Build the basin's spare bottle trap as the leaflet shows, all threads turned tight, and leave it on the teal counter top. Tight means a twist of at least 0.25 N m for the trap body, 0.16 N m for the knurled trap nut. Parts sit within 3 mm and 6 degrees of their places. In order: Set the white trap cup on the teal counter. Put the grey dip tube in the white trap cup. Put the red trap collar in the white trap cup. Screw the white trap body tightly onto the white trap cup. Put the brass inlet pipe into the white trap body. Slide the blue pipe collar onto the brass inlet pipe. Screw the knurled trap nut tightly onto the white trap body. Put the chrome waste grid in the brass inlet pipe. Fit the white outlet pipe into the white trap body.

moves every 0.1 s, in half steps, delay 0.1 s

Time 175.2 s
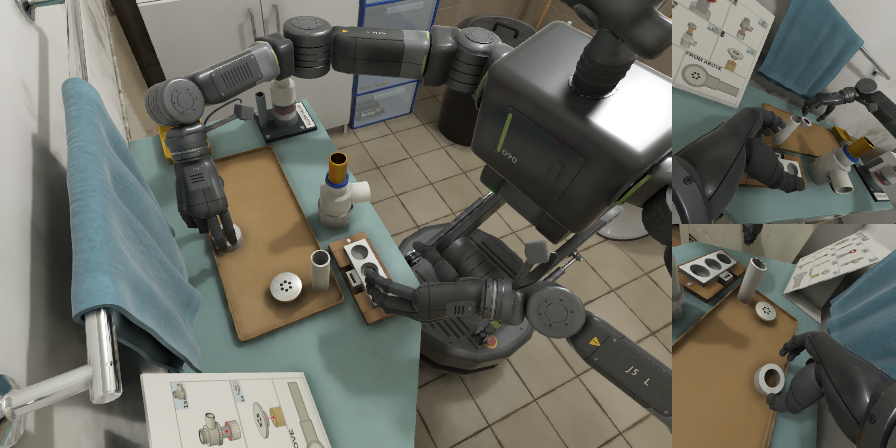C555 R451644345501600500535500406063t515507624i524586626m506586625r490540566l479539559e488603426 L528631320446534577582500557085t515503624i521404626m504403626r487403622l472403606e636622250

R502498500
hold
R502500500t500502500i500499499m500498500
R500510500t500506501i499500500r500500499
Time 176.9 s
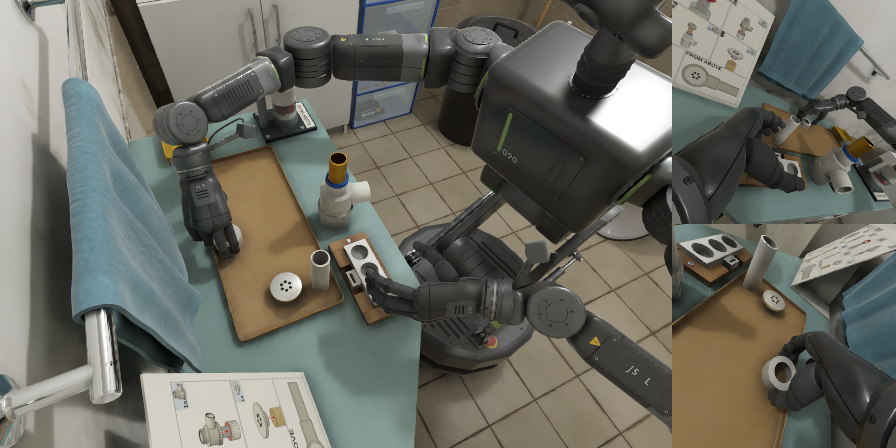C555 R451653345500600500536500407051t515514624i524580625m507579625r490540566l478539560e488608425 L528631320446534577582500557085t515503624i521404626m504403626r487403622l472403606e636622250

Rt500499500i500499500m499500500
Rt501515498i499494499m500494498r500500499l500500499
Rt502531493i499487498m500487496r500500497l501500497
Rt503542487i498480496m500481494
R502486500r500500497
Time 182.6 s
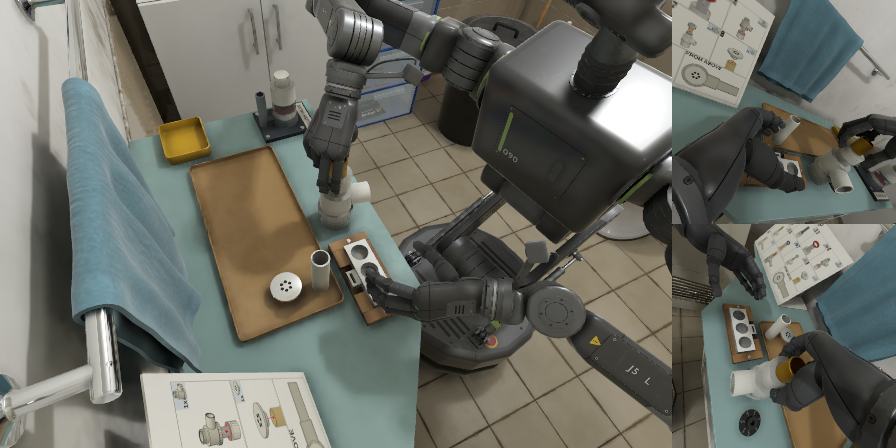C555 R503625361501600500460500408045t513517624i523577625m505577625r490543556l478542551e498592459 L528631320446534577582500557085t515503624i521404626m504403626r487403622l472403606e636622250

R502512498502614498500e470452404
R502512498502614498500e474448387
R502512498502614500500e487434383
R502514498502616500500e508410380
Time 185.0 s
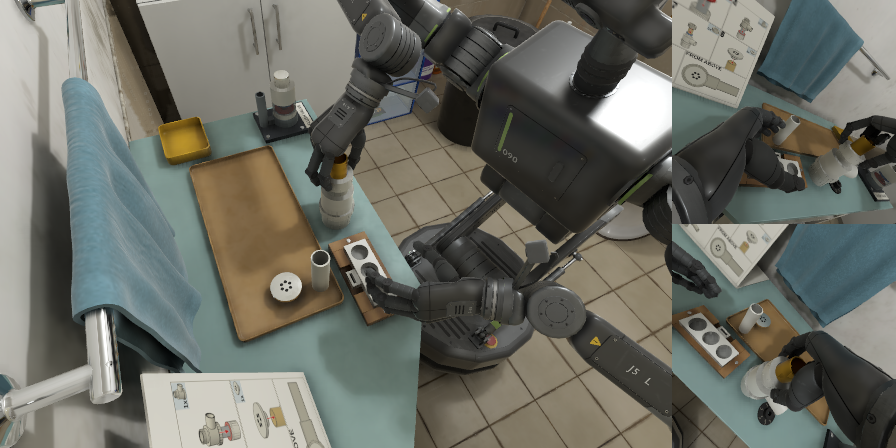C555 R504624360501600501429501429045t513517624i524577625m505577625r490543556l478542551e502573455 L528631320446534577582500557085t515503624i521404626m504403626r487403622l472403606e636622250

R500498502498400500500
R500496500500400500500
R500498500500396500500e476548486
R500496500498392500500
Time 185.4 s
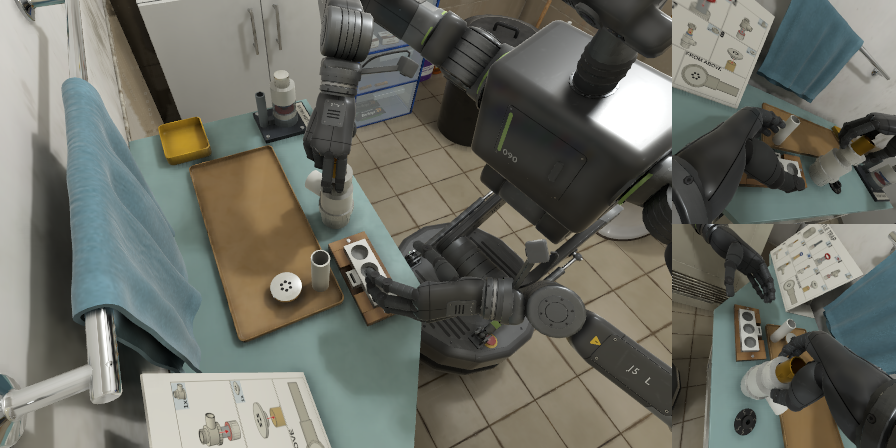C555 R504624361501600501488501401045t512517624i524577625m505577625r490543556l478542551e502583462 L528631320446534577582500557085t515503624i521404626m504403626r487403622l472403606e636622250

R500500502498388500500
R502498500498392500500
R502496500500406500500
R502496498500426500500
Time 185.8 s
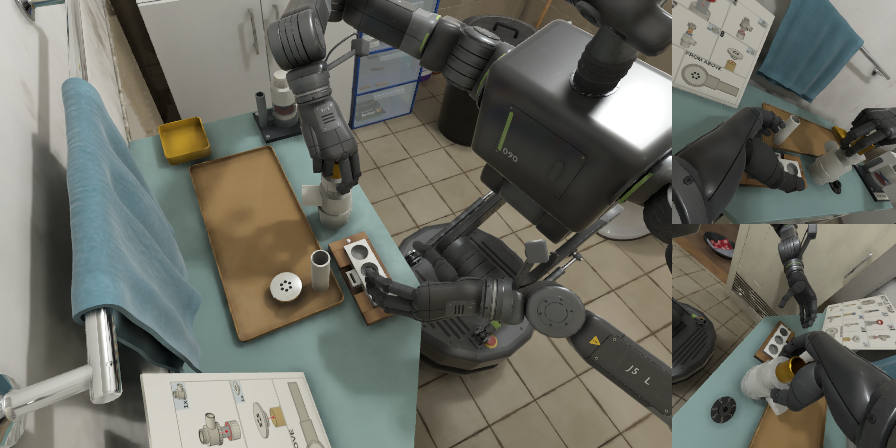C555 R503624361501600501556500417045t512517624i524577625m505577625r490543556l478542551e496589454 L528631320446534577582500557085t515503624i521404626m504403626r487403622l472403606e636621250

R502496500500456502500e487498464
hold
hold
hold
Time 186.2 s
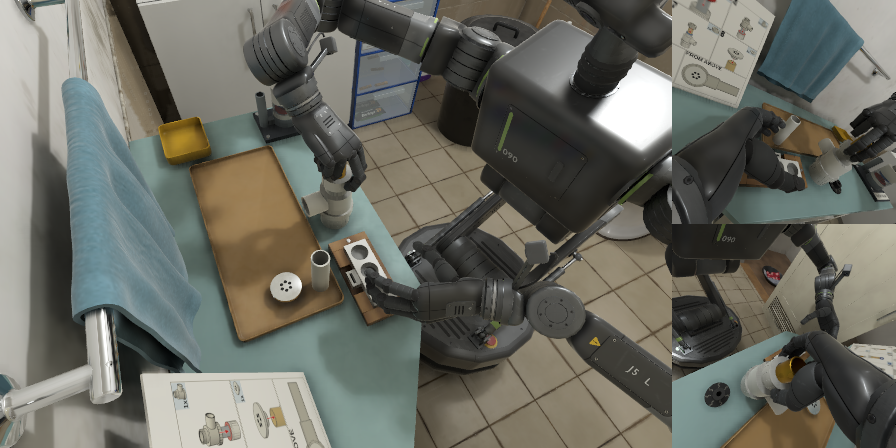C555 R503624361500600501581500442045t512517624i524577625m505577625r490543556l478542551e493589446 L528631320446534577582500557085t515503624i521404626m504403626r487403622l472403606e636622250

hold
hold
R502510500
R502520500500504500500
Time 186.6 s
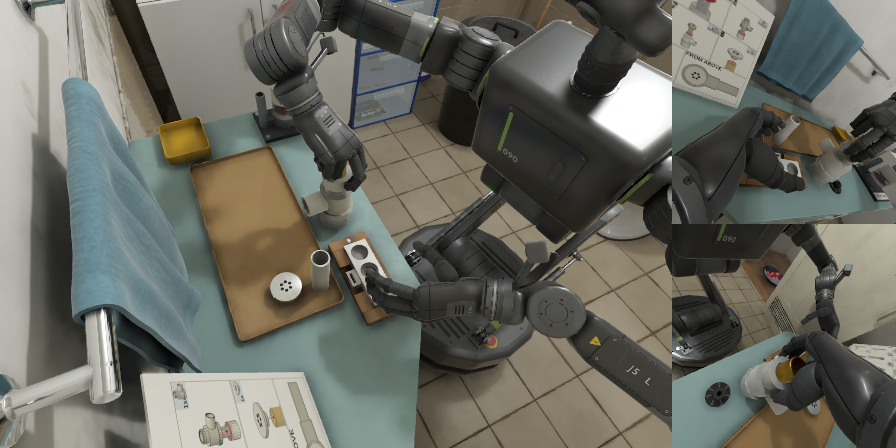C555 R503624361500600501581500442045t512517624i524577625m505577625r490543556l478542551e493589446 L528631320446534577582500557085t515503624i521404626m504403626r487403622l472403606e636621250

R502518502500526500500
R502512502500552500500e516500543
R502512500502580500500e525494562
R502512500502598500500
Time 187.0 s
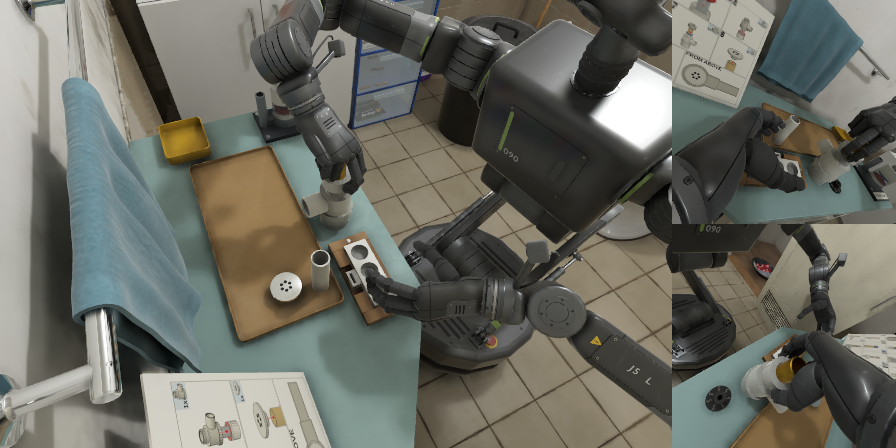C555 R503625361500600500571500430045t512517624i524577625m505577625r490543556l478542551e495590450 L528631320446534577582500557085t515503624i521404626m504403626r487403622l472403606e636622250

R502512500500608500500
R502512500500606498500
R504512501500602498500
R504512501500600500500e511476508
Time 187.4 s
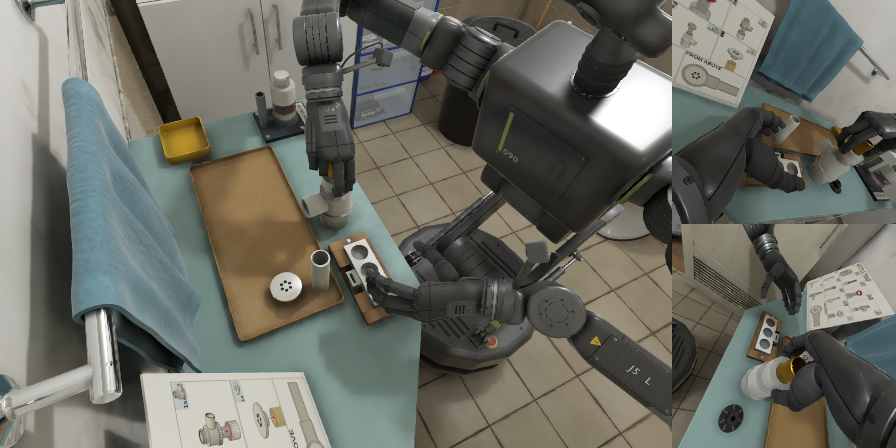C555 R503625361500600500512500401045t511516624i524576625m505577625r490543556l478542551e500588461 L528631320446534577582500557085t515503624i521404626m504403626r487403622l472403606e636622250

R504512501500602500500
R502512500500602500500
R502512500500606498500
R502512500502610498500e480440414
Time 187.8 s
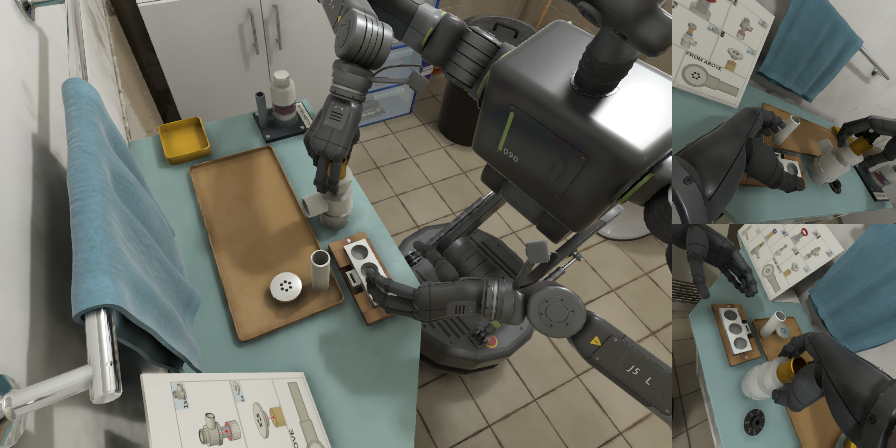C555 R504625360501600499449500414045t510517624i524576625m505577625r490543556l478542551e501583460 L528631320446534577582500557085t515503624i521404626m504403626r487403622l472403606e636622250

R502512500502614498500e484430392
R502512500502614500500e488434379
R502512500502616500500e493444374
R502512500502616500500e506440376
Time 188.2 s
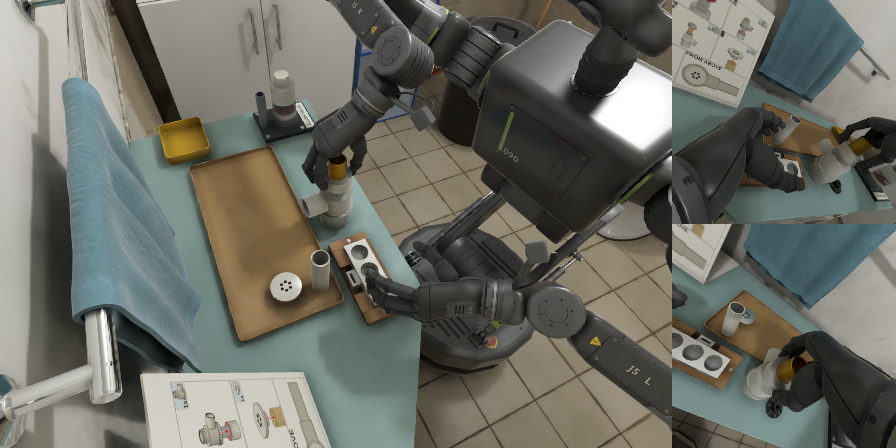C555 R503625360501600499405500469045t509517624i524576625m505577625r490543556l478542551e498571442 L528631320446534577582500557085t515503624i521404626m504403626r487403622l472403606e636622250

R502512500502614498500e527428385
R502512502502616498500t510541487i498480496e536434396
R502512502502610500500e540442411
R502512502500594500500e531466430
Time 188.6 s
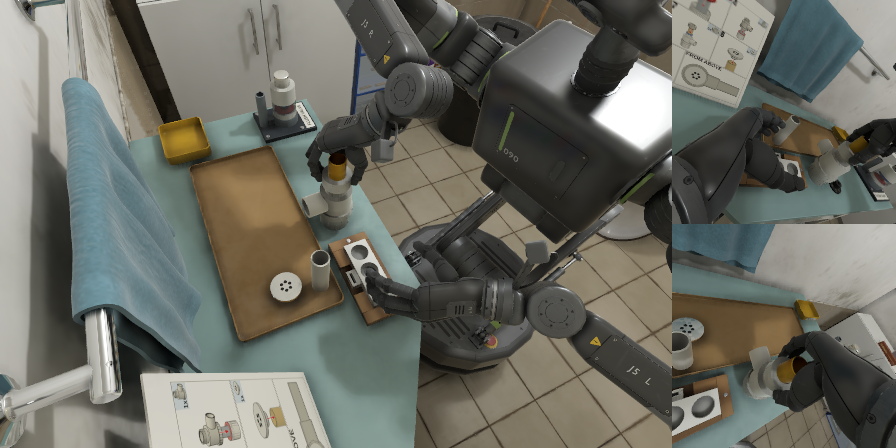C555 R503626360500600499410501543045t509517624i524576625m505578625r490543556l478542551e502558421 L528631320446534577582500557085t515503624i521404626m504403626r487403622l472403606e636622250

R502508500500570500500e519480452
R502496500500538498500
R502490500500504498500
R502490502500470500500
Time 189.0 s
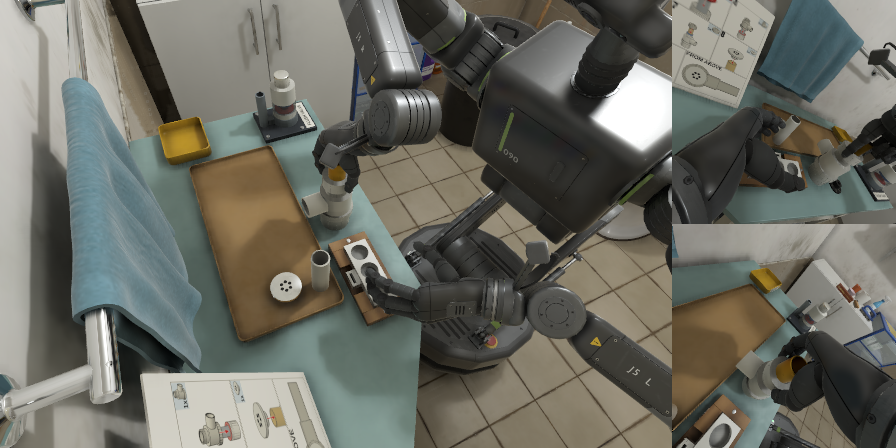C555 R503625360499600499440500580045t512517624i524577625m505577625r490543556l478542551e507552412 L528631320446534577582500557085t515503624i521404626m504403626r487403622l472403606e636622250

R503492505498440500500t504541486
R503494505498414500500
R504496503500396500500
R502496502500390500500
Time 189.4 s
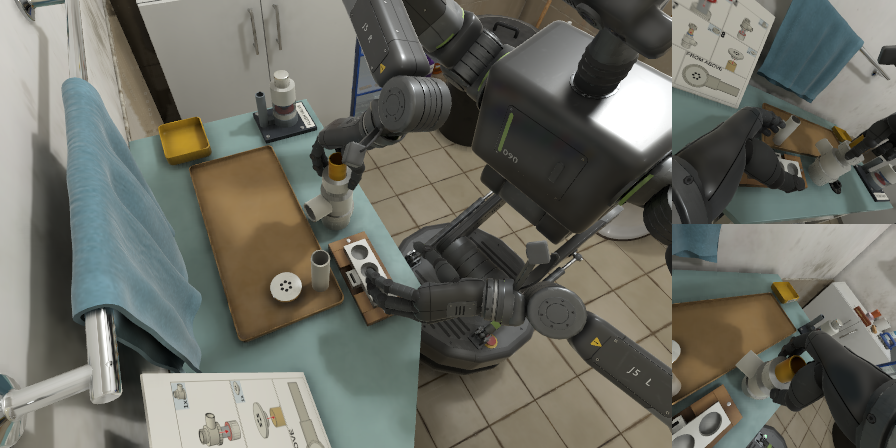C555 R503624360500600499417501555045t513517624i524577625m505577625r490543556l478542551e506553419 L528630320446534577582500557085t515503624i521404626m504403626r487403622l472403606e636622250

R502498502500388500500
R501498504498388500500
R501498504498386500500
R501496504500386500500e499576617
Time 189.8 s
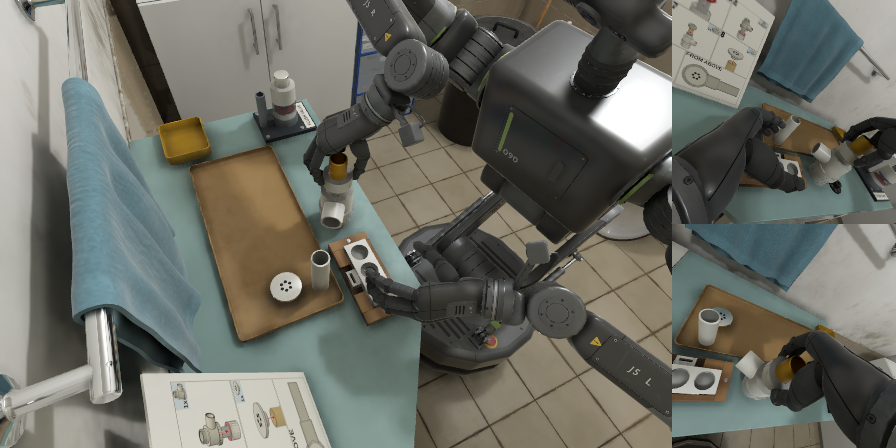C555 R504624360501600499401501485045t512517624i524577625m505577625r490543556l478542551e502561438 L528631320446534577582500557085t515503624i521404626m504403626r487403622l472403606e636621250

R502498502500388500500
R502498502500392500500
R502498502498396500500e509560560
R500496502498398500500t504541486
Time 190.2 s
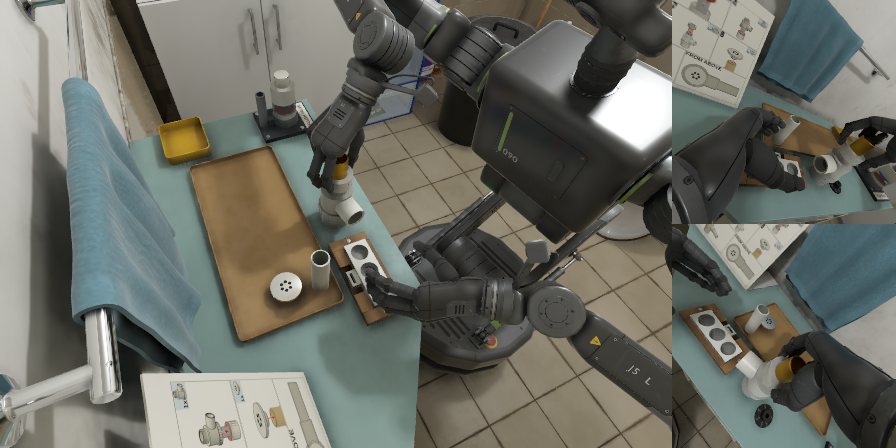C555 R504624361501600501437501422045t512517624i524577625m505577625r490543556l478542551e502575457 L528631320446534577582500557085t515503624i521404626m504403626r487403622l472403606e636622250

R500494500498400500500
R500496500498400500500e481550491
R500498500500396500500
R500498502500392500500
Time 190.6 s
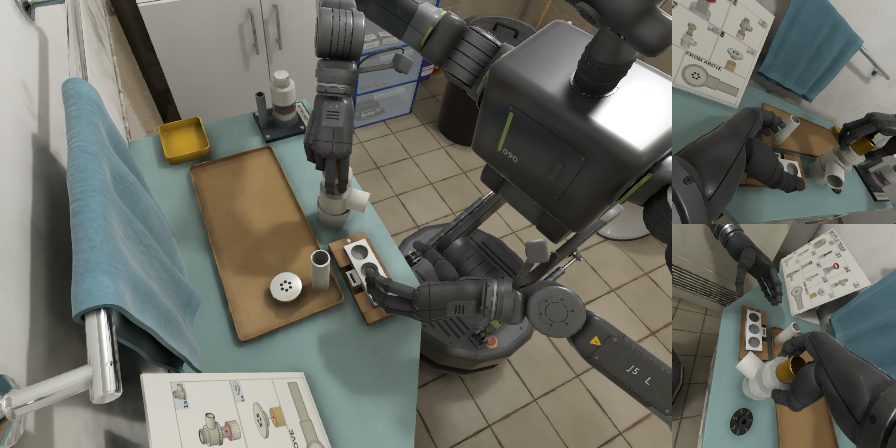C555 R504624361501600501499501400045t511517624i524577625m506578625r490543556l478542551e502584462 L528631320446534577582500557085t515503624i521404626m504403626r487403622l472403606e636622250

R500496500500388500500
R502496500498398500500
R502498500498414500500
R502496500500444500500
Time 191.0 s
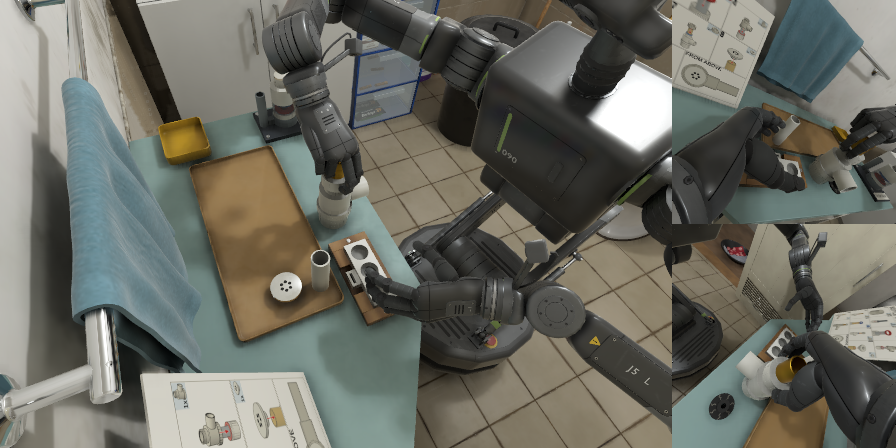C555 R503624361500600501564501423045t510517624i524577625m506578625r490543556l478542551e495589452 L528631320446534577582500557085t515503624i521404626m504403626r487403622l472403606e636622250

R502498500500472500500
hold
hold
hold
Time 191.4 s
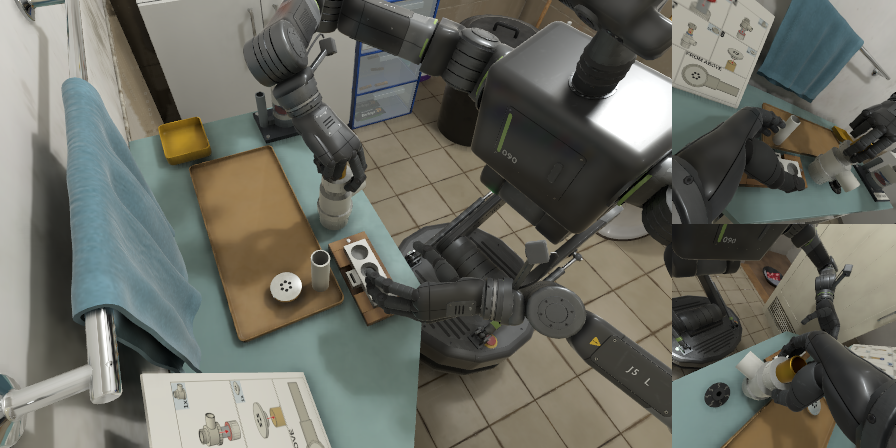C555 R503624361501600500581500442045t510517624i524577625m506578625r490543556l478542551e493590446 L528631320446534577582500557085t515503624i521404626m504403626r487403622l472403606e636622250

hold
hold
R502508500
R502518500500504500500
R502518502500526500500
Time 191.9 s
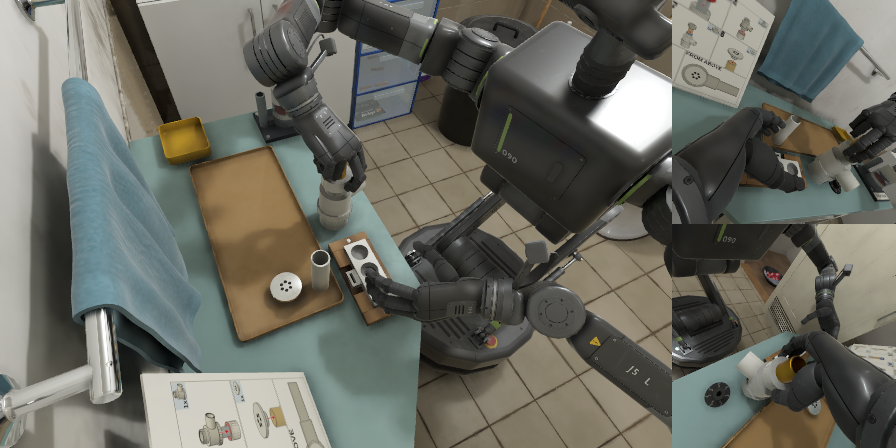C555 R503625361501600501581500442045t510517624i524577625m506578625r490543556l478542551e493590446 L528631320446534577582500557085t515503624i521404626m504403626r487403622l472403606e636622250

R502512502502552500500e516500543
R504512503502582500500e525496560
R504512503502598500500e531492565
R502512502502606500500e530492559
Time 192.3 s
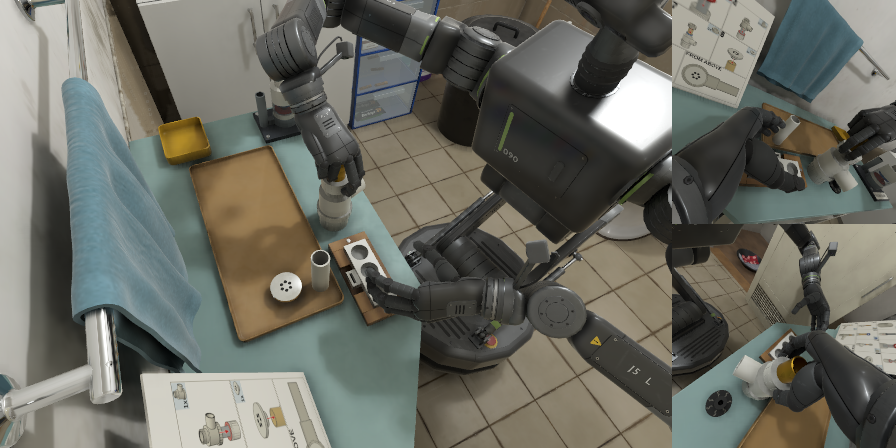C555 R503626361500600500561500420045t508517624i524576625m506578625r490543556l478542551e496589453 L528630320446534577582500557085t515503624i521404626m504403626r487403622l472403606e636621250

R502512502502606498500e526488544
R504512503500604498500t509540487
R504512503500602500500
R504512503502602500500
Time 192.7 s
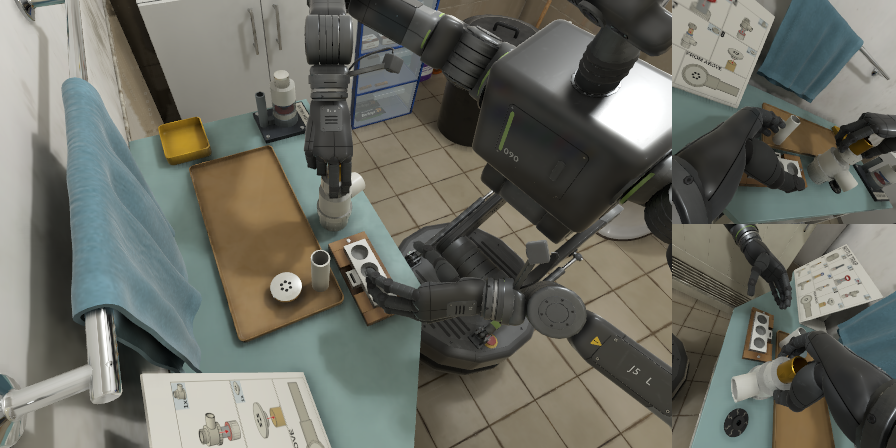C555 R503626360501600500496500400045t508517624i524576625m506578625r490543556l478542551e501587462 L528631320446534577582500557085t515503624i521404626m504403626r487403622l472403606e636621250

R504512503502602498500e491460462
R504512503502604498500e485450441
R503512505502610498500e482440416
R503512505502614498500t509540487e481438394
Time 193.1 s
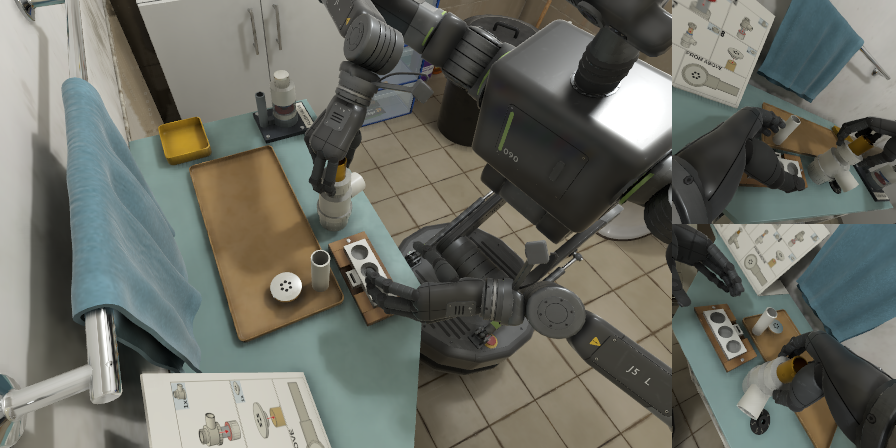C555 R503626360501600499435500424045t509517624i524576625m506578625r490543556l478542551e500580457 L528631320446534577582500557085t515503624i521404626m504403626r487403622l472403606e636622250

R502512502502614500500e487434381
R502512502502614498500e494442376
R502512502502616498500e506442376
R504512503502616498500e525432384
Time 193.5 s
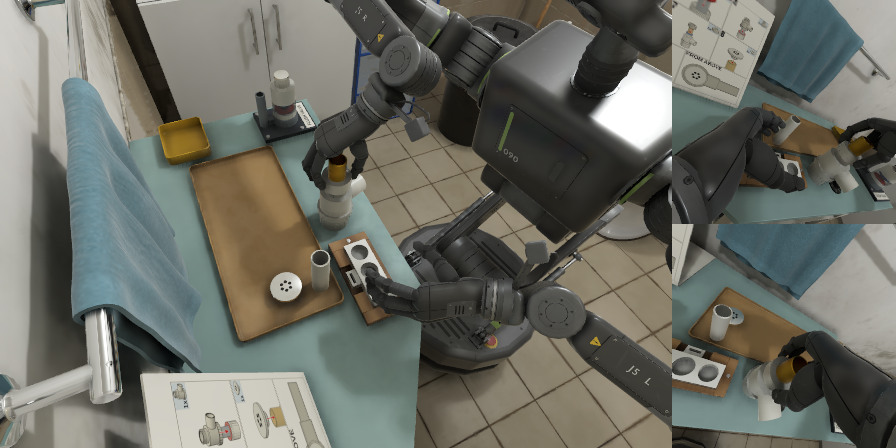C555 R503626360500600498401500488045t510517624i524576625m506578625r490543556l478542551e498568436 L528631320446534577582500557085t515503624i521404626m504403626r487403622l472403606e636622250

R502512502504616499500e534434394
R501512504502608498500e540444409
R502512502502594498500e529464429
R502506502500570500500e517484452
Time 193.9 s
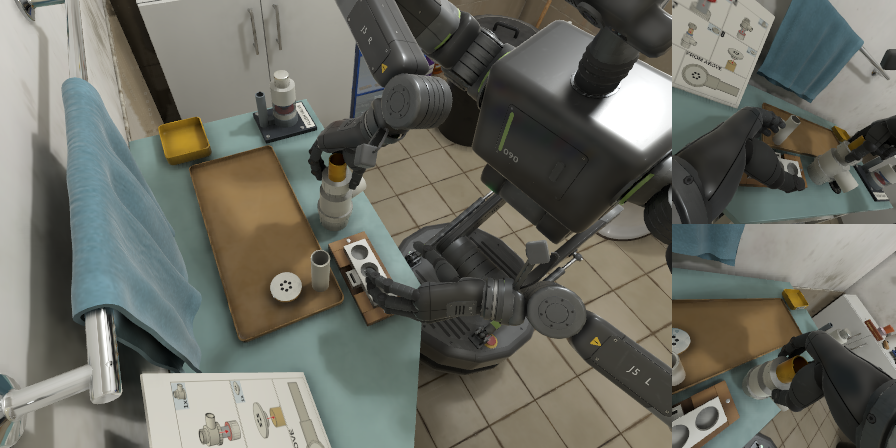C555 R503626360500600499419500558045t511517624i524576625m506577625r490543556l478542551e504555417 L528631320446534577582500557085t515503624i521404626m504403626r487403622l472403606e636622250

R502496502500538498500
R501488504500506498500
R502488502500470498500
R504490503500440500500
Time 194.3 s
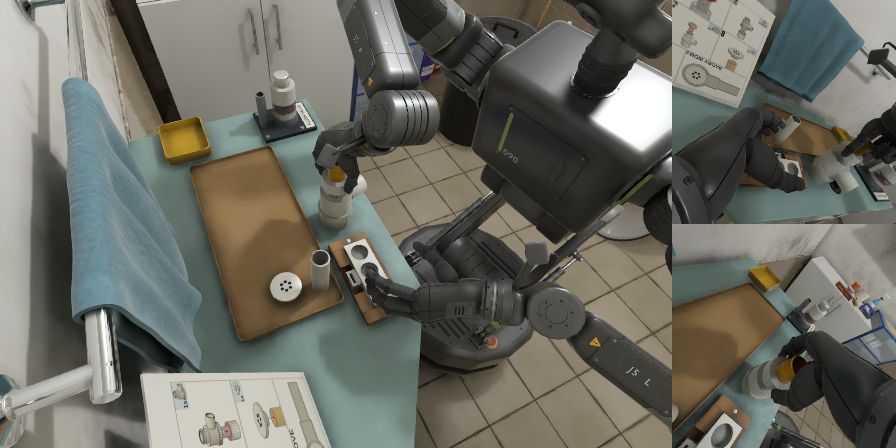C555 R503625360500600499439500580045t512517624i524577625m506577625r490543556l478542551e506553412 L528631320446534577582500557085t515503624i521404626m504403626r487403622l472403606e636622250

R504496503500414500500e494502556
R503498505498398500500e484520579
R501498504498388500500
R502498502498386500500
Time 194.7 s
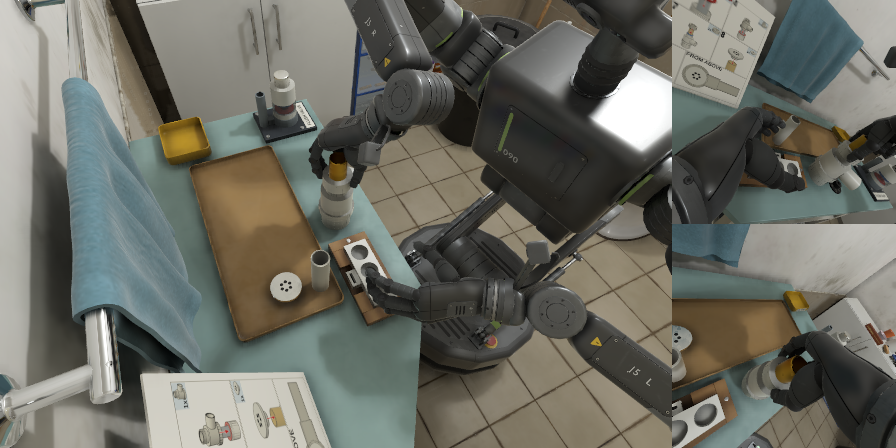C555 R504625360500600499408501540045t512516624i524577625m506577625r490543556l478542551e505554422 L528630320446534577582500557085t515503624i521404626m504403626r487403622l472403606e636622250

R502498502500386500500
R504498503500386502500e493566616
R501496504500388502500
R501496504500388500500
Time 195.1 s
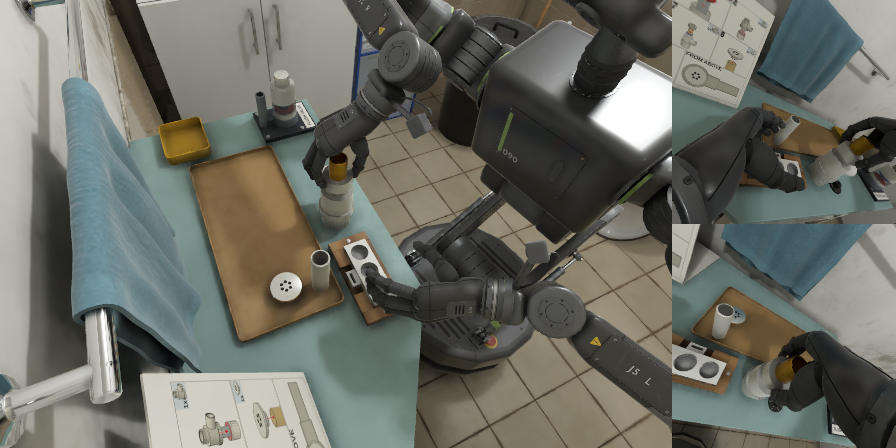C555 R504625360501600500406501467045t512516624i524577625m506577625r490543556l478542551e501565443 L528631320446534577582500557085t515503624i521404626m504403626r487403622l472403606e636622250

R501498504500392500500e510570584
R502498502498396500500t504541486
R500496500498400500500
R500496500500400498500
